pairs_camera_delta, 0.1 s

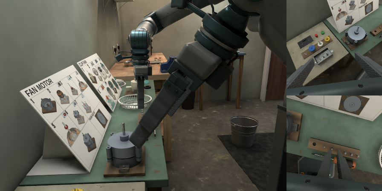R -10 37 868, 1 96 30, -9 -29 95, 17. L 25 49 397, -46 72 51, 48 -29 83, 128. Base. Camera 403, -5 -95 -30

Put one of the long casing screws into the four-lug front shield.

R: position x=+5 y=+12 z=+24 rotation rx=+0.4 ry=+0.3 rz=-2.6 | L: position x=+0 y=+0 z=+0 rotation rx=+0.1 ry=+0.0 rz=-0.1 | base forward=+0 left=+0 turn_left=+0.0
